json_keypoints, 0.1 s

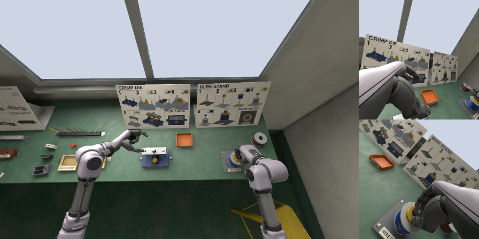R 400 -317 116, 0 1 -100, 98 20 0, 22, tips 15 29 124, 22 65 125, 5 65 125, -11 41 59, -27 38 54. L 440 171 232, -7 -82 -57, -100 9 0, 37, tips 15 -11 125, 24 -81 126, 5 -44 74, -11 -40 66, -27 -38 59. Base. Head 0 62. Camera 224 0 872, 47 0 -88, 0 -100 0
{"right": {"points": [400.5, -317.8, 235.7, 379.7, -320.8, 115.7, 420.6, -312.7, 115.7], "thumb": [14.8, 28.5, 124.4], "index": [22.1, 65.4, 124.7], "middle": [5.0, 65.0, 124.7], "ring": [-11.5, 40.5, 59.2], "little": [-27.2, 38.0, 54.1]}, "left": {"points": [448.6, 269.5, 300.4, 411.8, 173.8, 231.9, 468.2, 168.9, 231.8], "thumb": [15.1, -10.7, 124.7], "index": [23.6, -81.1, 125.7], "middle": [5.0, -43.7, 74.1], "ring": [-11.3, -39.9, 66.2], "little": [-27.1, -37.7, 59.4]}, "base": [0.0, 0.0, 0.000], "head": [0.001, 1.082]}

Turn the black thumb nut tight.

{"right": {"points": [403.3, -315.0, 235.7, 390.3, -311.0, 115.7, 416.0, -318.7, 115.7], "thumb": [16.8, 39.5, 121.4], "index": [22.2, 61.7, 124.0], "middle": [5.0, 60.2, 122.7], "ring": [-11.5, 41.5, 56.2], "little": [-27.2, 39.0, 52.1]}, "left": {"points": [449.2, 270.3, 300.8, 412.5, 174.7, 232.2, 468.7, 169.8, 232.2], "thumb": [15.2, -10.8, 124.7], "index": [24.0, -80.7, 125.5], "middle": [5.0, -43.7, 74.2], "ring": [-11.4, -40.0, 65.6], "little": [-27.1, -37.7, 59.5]}}
